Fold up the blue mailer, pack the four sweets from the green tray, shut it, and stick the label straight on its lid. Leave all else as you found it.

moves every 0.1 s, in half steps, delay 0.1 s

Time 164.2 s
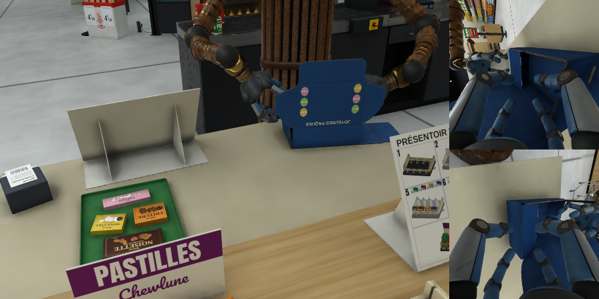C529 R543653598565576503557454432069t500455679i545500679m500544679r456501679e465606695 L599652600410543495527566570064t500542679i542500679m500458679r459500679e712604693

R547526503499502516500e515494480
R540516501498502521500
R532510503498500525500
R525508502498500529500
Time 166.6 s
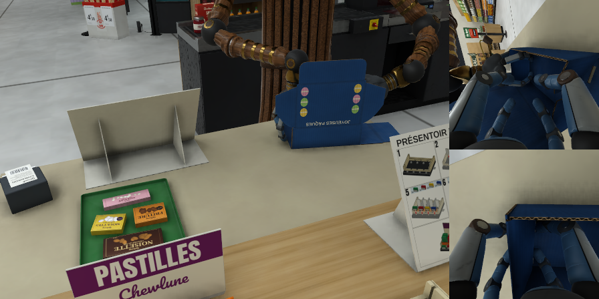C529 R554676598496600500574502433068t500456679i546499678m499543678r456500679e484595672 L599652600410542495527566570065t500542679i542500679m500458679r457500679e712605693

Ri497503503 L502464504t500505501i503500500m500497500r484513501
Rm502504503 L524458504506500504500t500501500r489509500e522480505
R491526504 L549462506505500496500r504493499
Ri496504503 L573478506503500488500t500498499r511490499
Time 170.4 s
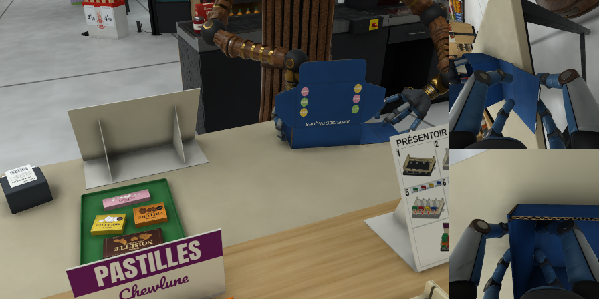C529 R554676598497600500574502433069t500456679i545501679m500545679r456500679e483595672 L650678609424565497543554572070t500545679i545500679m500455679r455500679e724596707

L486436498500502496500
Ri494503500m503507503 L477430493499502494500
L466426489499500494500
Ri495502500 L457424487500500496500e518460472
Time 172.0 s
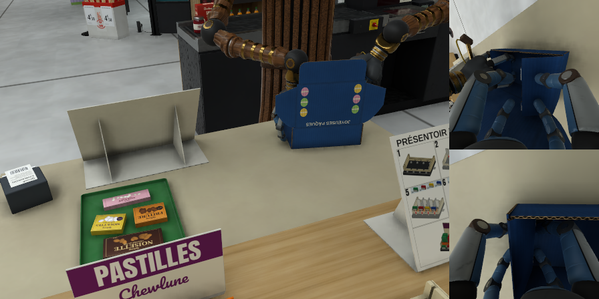C529 R554676598496600500574502432069t500456679i544501678m500544678r456500679e483595672 L601643600443582498555540573070t500545678i545500679m500455679r455500679e721570665

L459570501501500464500e425488413
Ri498499502m501510504 L476560500500500471500t500501500
L491528500498500486500r500501499
Ri498499502
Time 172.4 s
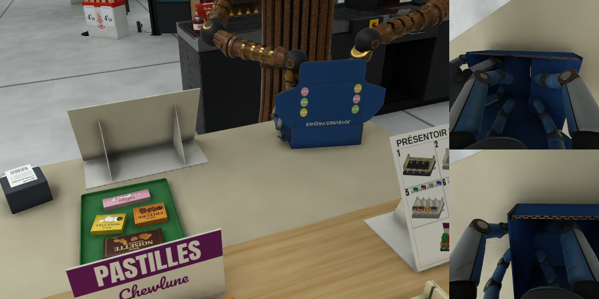C529 R554676598497600500574502432069t500456679i544501678m501544679r456500679e483595672 L592658600465594499564524573069t500544679i545500679m500455679r456499679e707567648

hold
Rm500511504 L504490505501500506500t500502501
Ri499498502 L510468513500500520500
Ri500498502 L521450517498500529500
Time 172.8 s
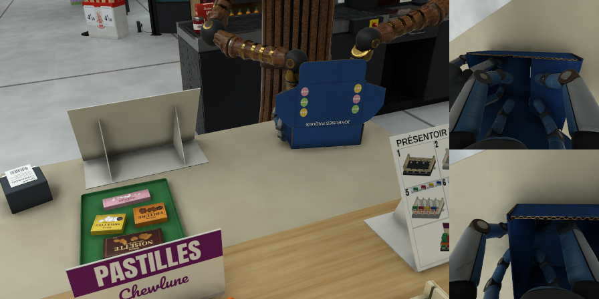C529 R554676598497600500574502432069t500456679i544501678m501544679r456500679e483595672 L593656600462593499563527573069t500544679i545500679m500455679r456500678e707567648

L533444516498500529500
L545446508500500524500t500502500e557502571
Rm500512504 L560450501500500520500e550494565
Ri501497502 L571458496501500517500e548498571
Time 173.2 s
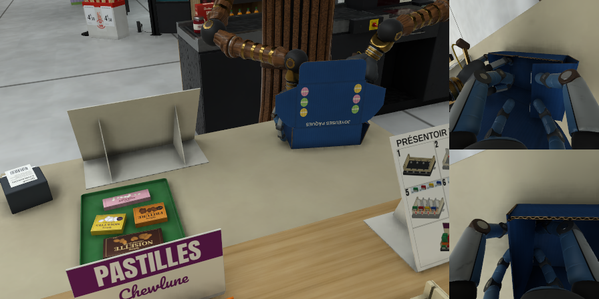C529 R554676598496600500574502432069t500456679i544501678m500544679r456500679e483595672 L601643603445584497556539573071t500546679i545500679m500455679r456500678e721568664

L581470494500500515500e542504573
Ri501497502 L587482493500502515500t500499500e533512573
L590492494500502515500e526518572
Ri502497502m500513504 L568498495501500511500t500498500e517516552
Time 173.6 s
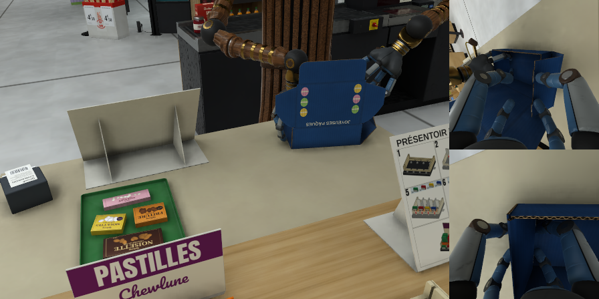C529 R554676598497600500574502432069t500456679i544501678m501544679r456500679e483595672 L620637602436576497551546573071t500546679i545500679m500455679r456500678e731568680

L531500497500500504500t500499500
Ri502496502
Rm499513504
Ri502496502
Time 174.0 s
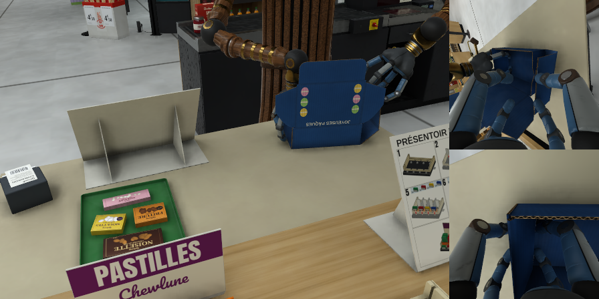C529 R554676598497600499574502432069t500456679i544501678m501544679r456500679e483595672 L626637601433574497550548572070t500545679i545500679m500455679r456500678e733571687

Rm498514504 Lr499500501
Ri502496503 L523504503499500503500
L566510505500500509500
Ri503495503 L586526505500500515500e503536560
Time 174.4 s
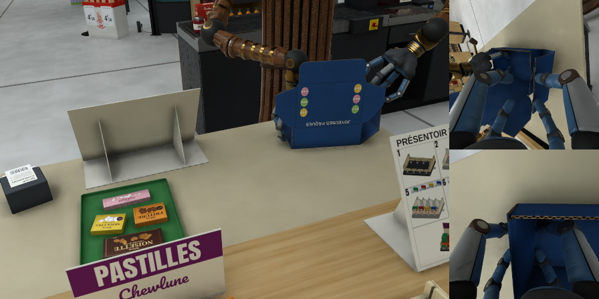C529 R554676598497600499574502432068t500456679i544501678m501544678r456500679e483595672 L631638601432573497549549572070t500545679i545500679m500455679r455500679e733571689

L576552503499500518500e489550549
Rm498515504 L545578502500500515500e476562529
L511594499501500513500e466566511
Ri504495503 L476582500499500507500e465554496
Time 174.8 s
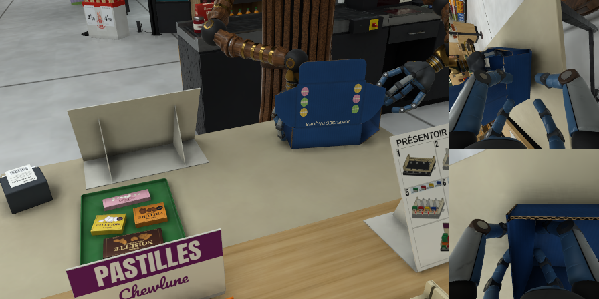C529 R554676598496600499574502432069t500456679i544501678m500544678r456500679e483595672 L644648602424565497543554572070t500545679i545500679m500455679r455500679e731582700

L449550499499500503500e474534487
Ri505494503 L434518499e484516479
Rm497516504 L425496499500498496500
L422488498499498489500
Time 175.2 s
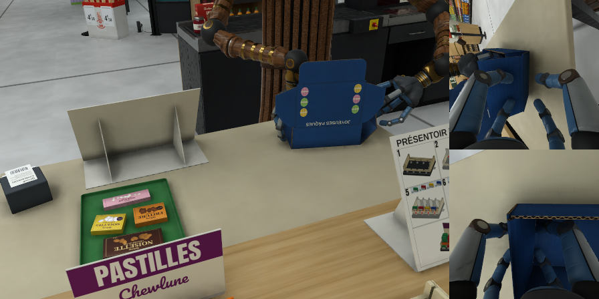C529 R554676598497600500574502432069t500456679i544501678m501544678r456500679e483595672 L633660601421561497541556572070t500545679i545500679m500455679r455500679e725591698

L422494498501500482500
L427498498502500475500e499456426
Rm497516505 L435500497500500467500
Ri506493504 L446498498500500462500
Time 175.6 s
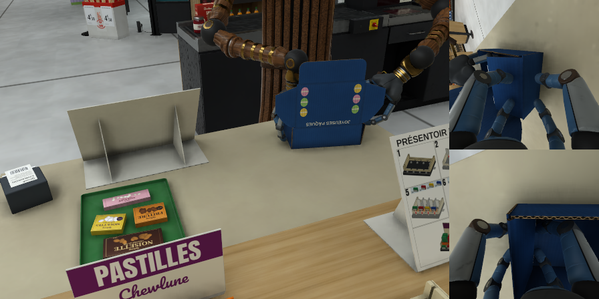C529 R554676598497600500574502432069t500456679i544501678m501544678r456500679e483595672 L617659601432573498549548573070t500545679i545500679m500455679r455500679e725585687

Rm497517505 L461498500502500462500
L473500499500500462500
L482504499500500462500
Ri507493503m496518504 L486510502500500462500r501499500
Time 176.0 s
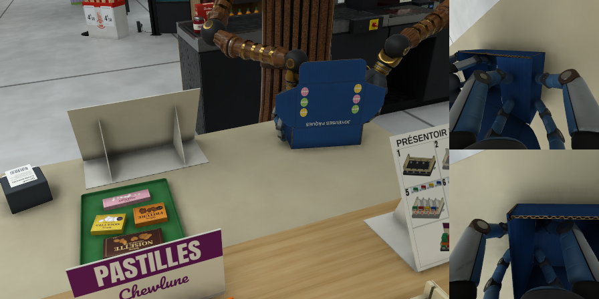C529 R554676598497600500574502432069t500456679i544501679m501544679r456500679e483595672 L610660600455589498561532573070t500545679i545500679m500455679r454501679e721572667

Rm496518505 L487514501502500462500
L489514501502500462500r501499499e442464421
L491514500500500462500i501501501e436466423
L496524500501500464500
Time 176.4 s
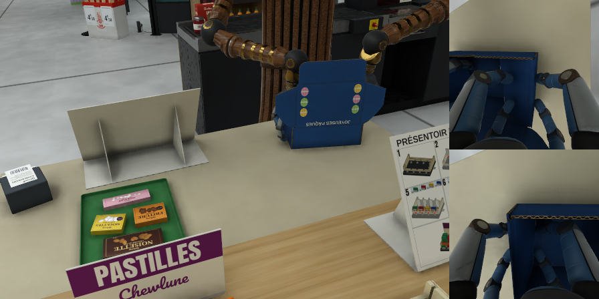C529 R554676598497600500574502432069t500456679i544501679m501544679r456500679e483595672 L609662600482598499567513573070t500545679i545500678m500455679r455500679e711563650

Ri508492504 L501544502503500468500
Rm495519505 L508554503501500473500
L512550501500500480500
L510534502499500487500i499501500
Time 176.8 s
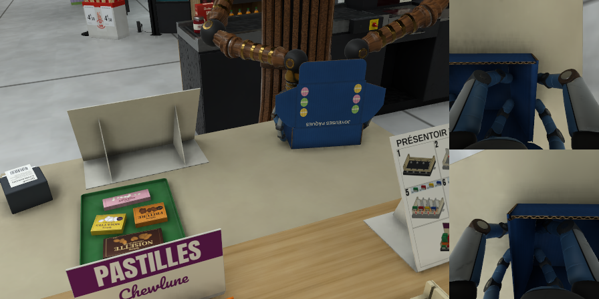C529 R554676598497600500574502432069t500456679i544501679m501544679r456500679e483595672 L611672600503600500568498573070t500545679i546500679m500455679r455500678e698562638

L503514503
hold
Ri509492503m495519504 Li498501500
Lm499501500
R493520503500500504500 L501502502502500504500i498501499
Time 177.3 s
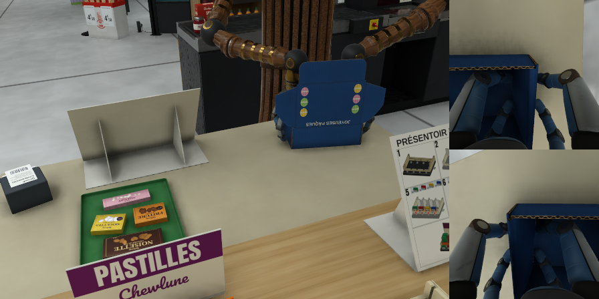C529 R554676598497600499574502432070t500456679i544500679m500545679r456500679e483595672 L612675601507600499568496573071t500545679i546500679m500455679r455500678e695563637

R491502504501500497500i509491503 L504504500501500511500m500501500
R482494504502500495500 L513502500499500512500i499501499e530502522
R471496504i503494501m497509502e481494506 L528500503499500507500e529494520
R465498505i498495499m499501500e482490504 L533498505
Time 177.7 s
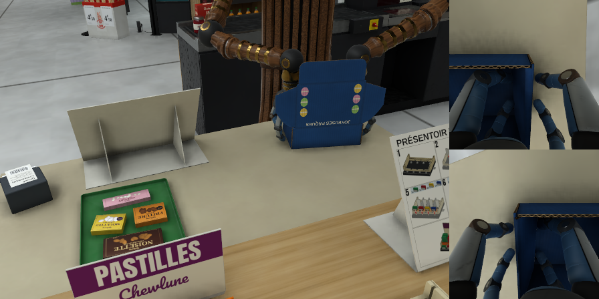C529 R552676598501600500573499432083t500456679i554497682m497559682r456500679e480596674 L613676600501600500568499573070t500545679i546500679m501455679r455500678e699564640

R467498504i493496499m501492499 L533498505i496503499m497502500
R470498501i487494497m502487497 L530498504m495504499
R467498500i483493496m501483496 L529500500i491506498m494506499
R464498499i479493495m499480496 L530500499i490507498m493508498
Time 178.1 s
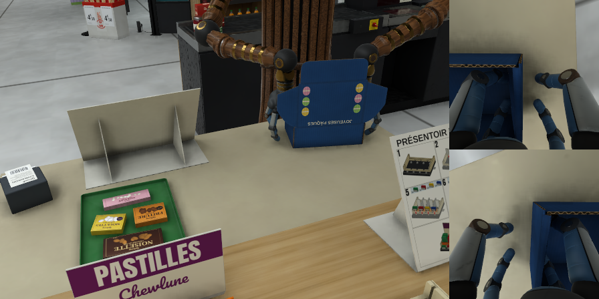C529 R547675598501600500573499432087t500456679i561501683m500562683r456500679e477596676 L618675601499600500568501573075t500545679i551495680m506450680r455500678e705563644

R464498499i476492493m498479495 L533500500i488508497m492509498
R469498499i473493493m497477495 L529500502i487509497m492511498
Ri473493492m497478494 L522500501i486510496m491512497
Ri471493491m496476493 Li484511496m490514496
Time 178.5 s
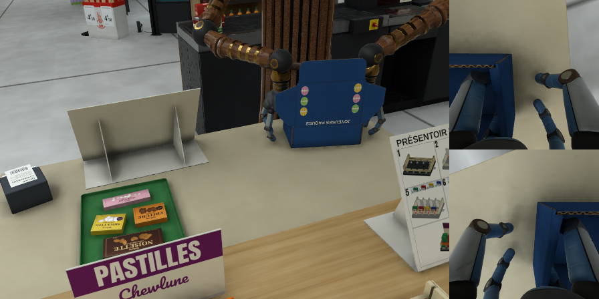C529 R544675598501600500574499432081t500456679i559501682m502556681r455500679e475596677 L621675601498600500568501573077t500545679i552494680m507448681r455500678e707562646

Ri468493490m495474493 Li482511495m489516496
Ri466493489m495472492 Li480512495m488517495
R478498499i465493488m495471491 Li479513494m488518495
Ri464493487m495470490 Li478514493m487520494
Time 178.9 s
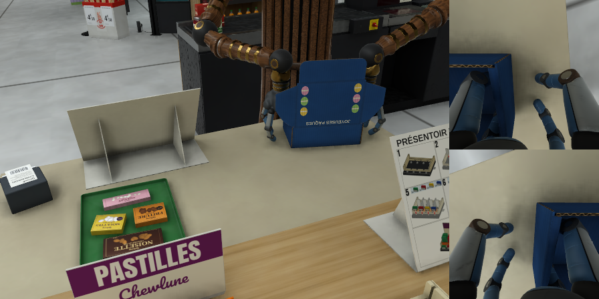C529 R544676598502600500574499432079t500456679i556500681m502554681r455500679e475596677 L621675601498600500568502573077t500545679i552493680m507448680r455500678e707562646

Ri463493486m495469490 Li476514492m486521493
Ri463493485m494469489 Li475515492m485522493
R486498498i462493485m494468489 L514500498i474516491m485523492
R504498498i462493484m494468488 L501500497i473516491m484523492
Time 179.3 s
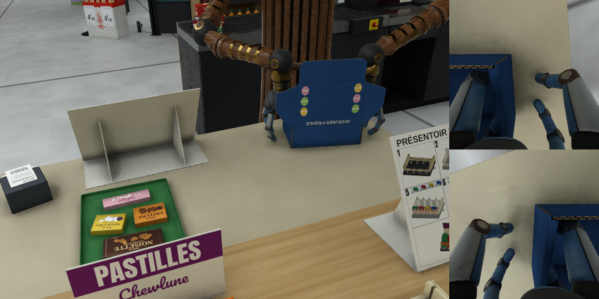C529 R544676598502600500574499433076t500456679i552501680m501551680r455500679e475596677 L621675601498600500568502573076t500545679i551494680m506449680r455500678e707563646

R520500500i465493485m494469488 L490500498i474517490m484523491
R529498500m495475490 L484500499i477516491m487520492
R522498501i480495491m497483493 L479500498i482512493e473502479
R507496501i489498495m498492497 L473498499i489509495m498509496
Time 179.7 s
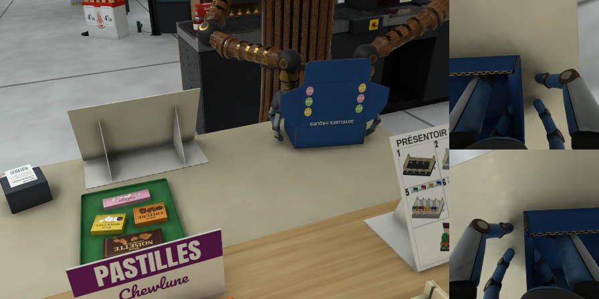C529 R552676598500600500574500432051t500456679i525496671m497526672r455500679e480596675 L616676601499600500568500573059t500545679i534508675m489466674r455500678e704564643

Ri498498499m500500501 L477496502i495506497m501502499
Ri504499502m501507503 Li500503500m504494503
Ri509499505m501511505 L496498502i504500502m509486506
Ri512500505m503517506 Li507498503m510486506
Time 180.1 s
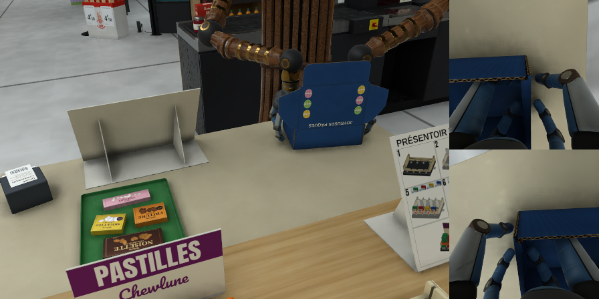C529 R552676598500600500573500432051t500456679i524494671m497526672r455500679e481596674 L613676601500600500568500573057t500545679i529513673m491468674r455500678e700564641

Ri513501505m503516506 Li509497503m507490504
Ri513502504 L499498503i509496503
Ri511503504 Li508496503
R499500503i509503503m500503500 Li506491502m501499500
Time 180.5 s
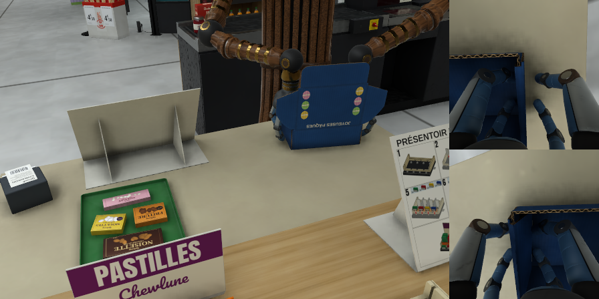C529 R552676598500600500573500432068t500456679i539497677m500543679r455500679e481596674 L613676600500600500568500573069t500545679i540509677m499456679r455500678e700564641

Ri507503502 Li504492501
Ri502502500m500501500
R499498503
Ri498500499 L500498504
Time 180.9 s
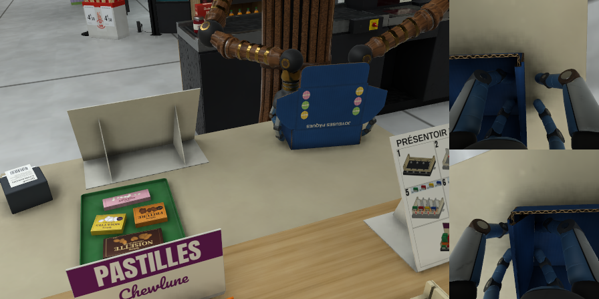C529 R552676598500600500574500432070t500456679i546500679m500545679r455500679e481596674 L613676600500600500568500573070t500545679i545501679m500456679r455500678e700564641

R497498503i499500500
hold
hold
hold
R494486501487498500500e478500510 L497484503486498498500
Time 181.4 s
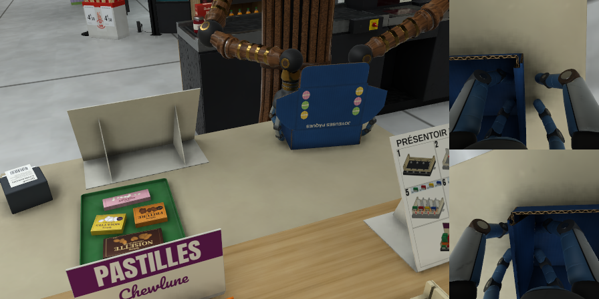C529 R552676598500600500574500432070t500456679i545500679m500545679r455500679e481596674 L613676601500600500568500573070t500545679i545501679m500456679r455500678e700564641

R491472500472496497500m499499500e457506526 L496472506472496497500
R489466501468498497500e455510536 L495466509469496499500
R489468501468498497500m500499500 L497466508469498499500
R489470501469496499500 L499470507468498497500
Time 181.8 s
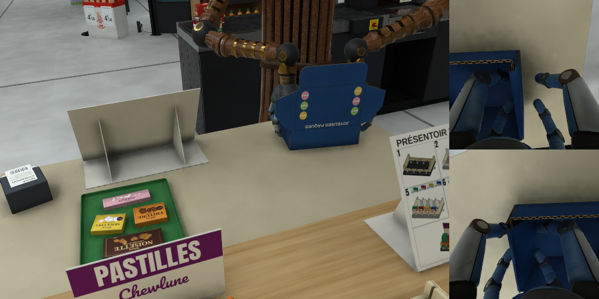C529 R551671597501599484575488434070t500456679i545500679m500545679r455500679e473597680 L612671601501599484567511574070t500545679i545500679m500456679r455500678e704563643

R491470500469498499500t500500499i498499499 L501472506468498497500
R491472500468498497500 L504472505468498497500i499500500
R488472503468500497500 L507470506468498497500i498500500e509506511
R487470506469500499500i496499499 L507470506468500497500i497501500
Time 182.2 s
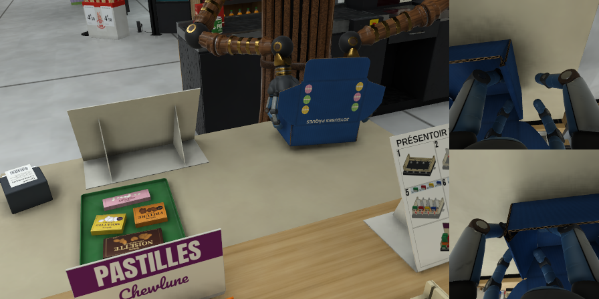C529 R549664596503592461575472441069t500456679i547501680m500544679r455500679e465601689 L613664601503592460566528570070t500545679i547499679m500456679r455500678e707564647

R489472505471502498500i495499499 L507474506470498496500i496502499
R487486506480512500500 L510486508481488498500i495502499
R482496508492522502500i496499499e511518510 L514496511493476499500i495502499
R482502508498528501500e519518502 L516502510499472498500
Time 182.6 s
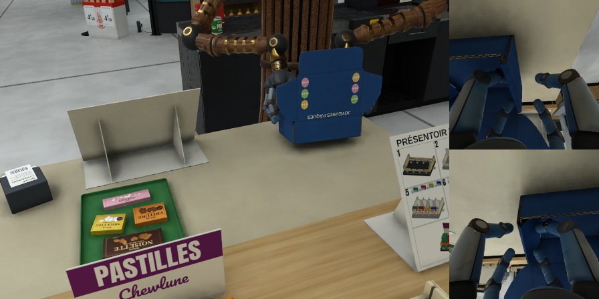C529 R546659596502582443573460444069t500456678i544501679m500544679r455500679e462606698 L615659601506582443564540566070t500545679i546500679m500456679r455500678e709567650

R481502506500526500500e521516502 L516502510499474498500
R484502503500510500500i497497499 L513500505499490498500
R487500500501494502500 L513500500499508498500i495504499
R483502497501486502500i494496498 L514502498501516497500i493506498
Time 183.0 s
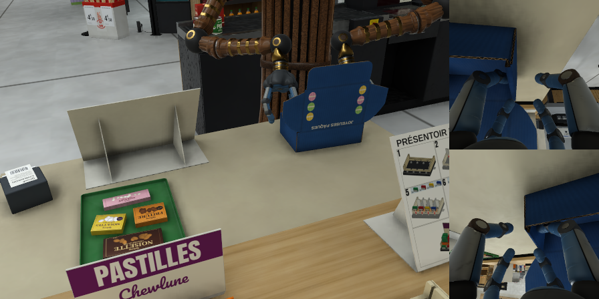C529 R543659597494582443563459434070t500456678i547502679m501545679r455500679e464609700 L618659603515582444552541575070t500545679i548497680m500456679r455500678e707573651

R483502497499484503500i493494498 L516502497501516497500
R482502495501482502500i491493497 L516504497499516498500i489508497
R482504495501484502500i489492497 L516504497499516498500i487509497
R483508497499488503500i487491497 L514508498500512496500i485510497
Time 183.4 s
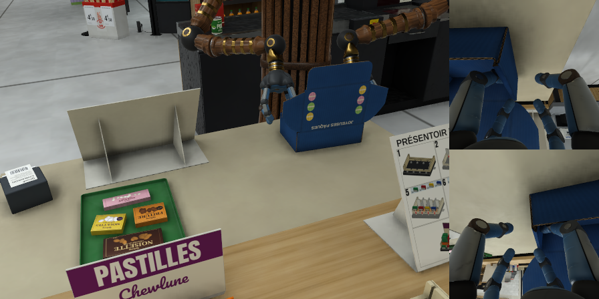C529 R542659596499582442569459441070t500456678i550506680m500545679r455500679e459606701 L620659602509582443559541569070t500545679i552493680m500456679r455500678e712568653

R487514500i485490497 L513514499i482512496e498488492
R487518500i484489497 L511516499i481515496
R488522499i484486496 L510518498i480517496
R488526497i484484496 L512520497i481519496
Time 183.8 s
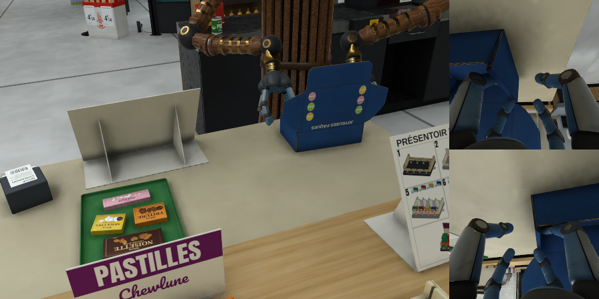C529 R541660596504583444571458443069t500456678i550510679m500545679r455500679e458605701 L620661602505582443563542565070t500545679i551488679m500455679r455500678e713566653

R488528497495498509500i484482496m501500500 L514522498502498495500i481521496
R488532499494500511500i484481496 L514524498501496493500i482522496
R488534499491502513500i484479495m503501500 L514526498501494493500i482523495m502503500
R488538499491502513500i485478495 L514528498503494492500i483525495m503505500
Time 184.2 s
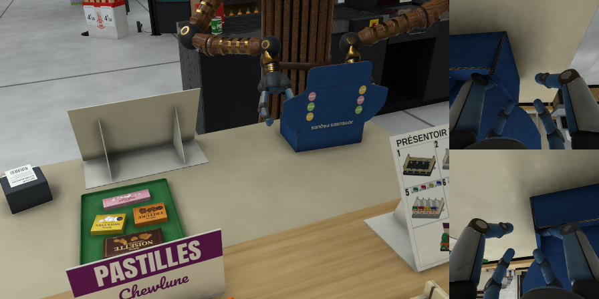C529 R541661597505584446569458441070t500456678i546511679m498545679r455500679e459606702 L619662602504581442562543565073t500545679i546489678m498452679r455500678e713568654

R490540498491502515500i486476495 L517526499503494492500i484525495
R489540496i487475495m504499501 Li485526496m501509499
R488540497490500518500i487475494m505499501 L520514500i486527496m498510499
Ri488474494 L520512500503500492500i486528495m497510498
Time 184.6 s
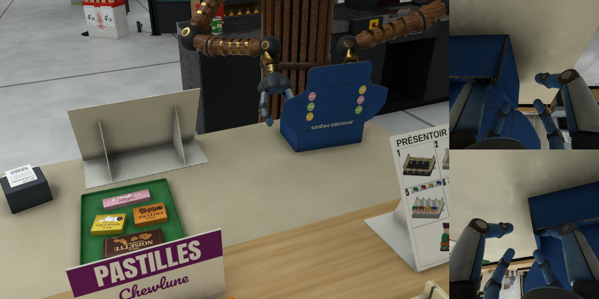C529 R542662597506584446567456440071t500456678i544509679m497546678r455500679e459607703 L619665602506581442559544568075t500545679i543491678m503450680r455500678e711571654

R488538497i488473494m506499501 L520510500i487529495m497511498
R493530499492504521500i488472494m506498502 L516502501503496492500i487530495m496511497
R496520502492508521500i489471494m506499502 L512494503503492492500i487531495m496512497
R499508503491508519500i489471494m506499502e518504485 L508486503501490493500i486530493m495509497
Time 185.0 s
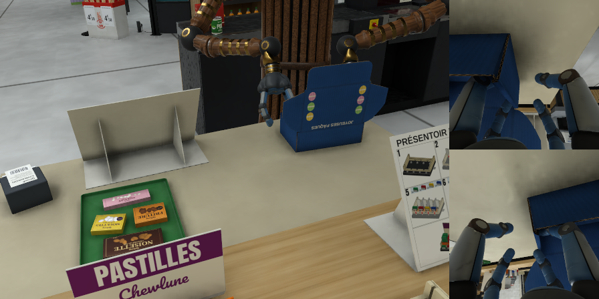C529 R542662597505584445565456438070t500456678i544508678m499545678r455500679e460608703 L618665602507582443558543569070t500545679i544496679m503455680r455500678e710572654

R502500504492506517500i489470494 L505482502498492492500m494506498
R504496500493496514500i488471494m505502501 L496484500499502494500i485522492m495502499
R510496498494484511500m504504501 L486490498499514494500i482516491m499496501
R516498497497476508500i486478493m505506501 L480492494499522494500i482509492m502493502e494470477
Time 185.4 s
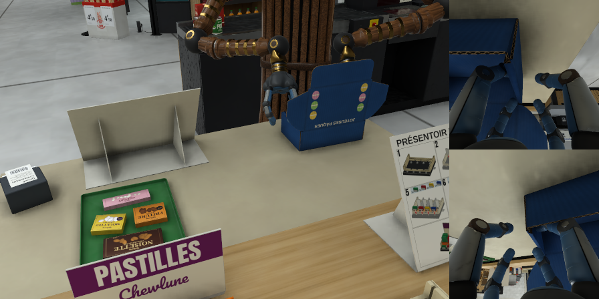C529 R545661597499583444565458437065t500456678i546494678m500540679r455500679e464609700 L617661602511582444555542572063t500545679i548518679m498463677r455500678e708573652

R519500498498474505500i486485494m507508501 L479494492500524496500i483503494e495464476
R513502500498482505500i486490495m509509502 L488496497501518497500i486497496m502496501
Ri488497496m510510502 Li493494498
Ri493502498m499502500 L499498503i497494500r500500501
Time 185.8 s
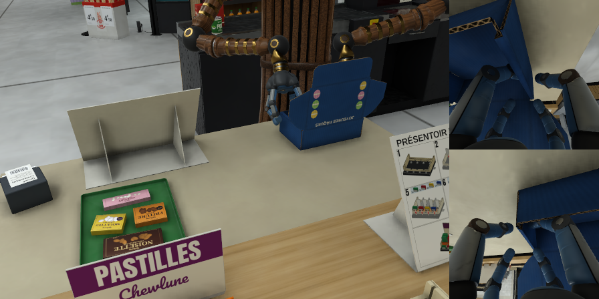C529 R549660596504582442573458447070t500456678i540479675m503545679r455500679e462606698 L613660601505582443565541564069t500545679i535523674m499456679r456500678e707568649

Ri495504499m495498499 Li499494500
Ri498505500 Li502494501
Ri500506501 Li503495501
Ri501506501 Li504495502
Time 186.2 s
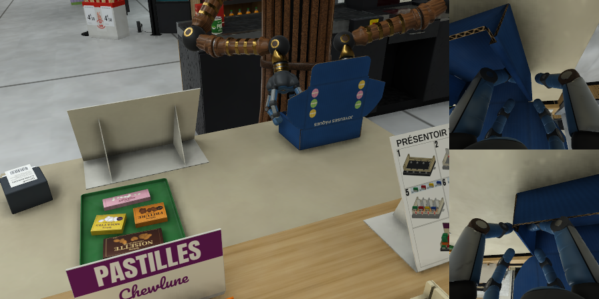C529 R549660596504582442574459447071t500456678i537483675m502546679r455500679e462606698 L613660601504582443566541563070t500545679i535515675m500456679r455500679e707568648

R499500503i503505502 Li506491503
Ri504505502 Li507490503
Ri505504502
Ri505504501
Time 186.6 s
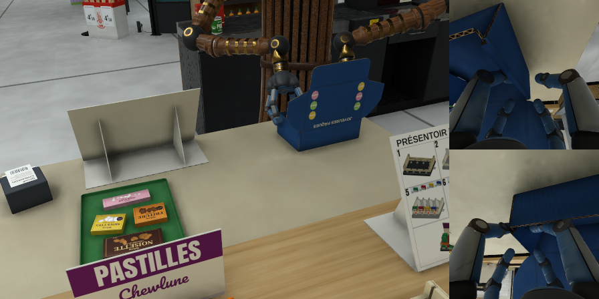C529 R549660596504582442575459448070t500456678i539492677m500545679r455500679e462606698 L613660601504582443566540563070t500545679i541504678m500456679r456500679e707568648

Ri505501501
Ri504502501 Li501499500
Ri503503501
Ri502504501
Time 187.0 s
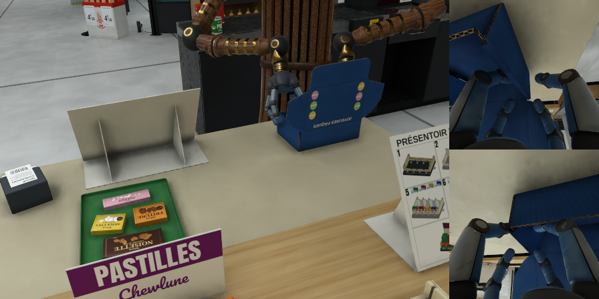C529 R549660596504582442575459448070t500456678i544496679m500545679r455500679e462606698 L613660601504582443566540563070t500545679i544500679m500456679r456500679e707568648

Ri501504500
hold
hold
hold
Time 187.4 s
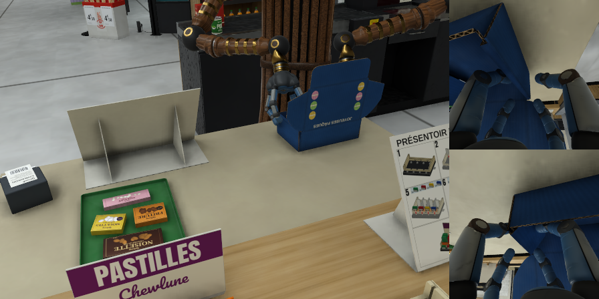C529 R549660596504582442575459448070t500456678i546500679m500545679r455500679e462606698 L613660601504582443566540563070t500545679i545500679m500456679r456500679e707568648

R504498489497490499500t500497500i502500500m500502500r497500500 L498502510512494503500
R509498476495480498500t500495500i505499500m500504500r495500500 L495506518527488505500
R509498472493478499500i505499500 L494508520534486507500
R511498471492478497500i504499500 L494506520534486507500
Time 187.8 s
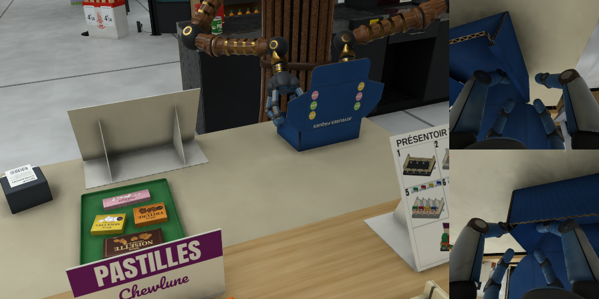C529 R550660593509581441578458454074t500453678i548501679m500547679r453500679e461604697 L612661603505587451562535570070t500545679i545500679m500456679r456500679e707568648

R511498471492476497500 L496506520532488507500
R510496474490478498500 L497506521532488507500
R505498487495486498500 L497506521534486507500e492500493
R502498499i499499499 L496508520531486506500
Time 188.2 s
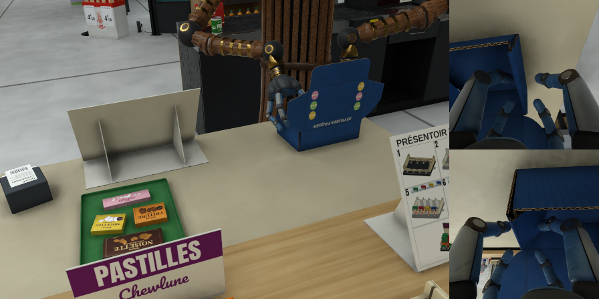C529 R553660586520577439584455470079t500451678i552501679m500549679r451500679e458600694 L612663608504597475553519582070t500545679i545500679m500456679r456500679e707568649

Ri498499499 L497514517528488505500
L499520516524490504500
L503532512515494504500
Ri498499500 L506542508
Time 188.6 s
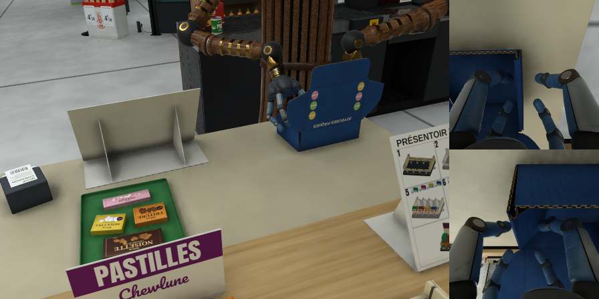C529 R554660585521577439585454472079t500451678i551500678m500549679r451500679e458599694 L611667612501600497545502590070t500545679i545500679m500456679r456500679e705571648

Ri498498500 L507540506
R496498502 L504534505500500500500e495512502
R490500498 L503528503
R483500497i499499501 L503522503
